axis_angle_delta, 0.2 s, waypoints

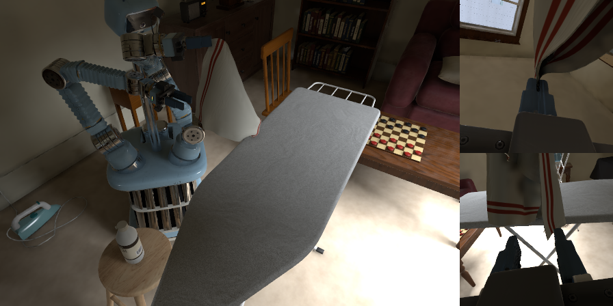R 296 175 976, 59 79 -13, 80 -59 5, 45. L 379 261 1220, 21 97 9, -96 22 -14, 2. Camera 1224 158 1521, -74 15 -65, 20 98 0

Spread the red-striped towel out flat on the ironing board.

right position: 0.5 0.0 -0.9; rotation: -0.05 -0.27 -0.96 1.6
left position: 1.1 -1.1 -0.7; rotation: 0.05 0.66 -0.75 0.1; gripper: 0.0
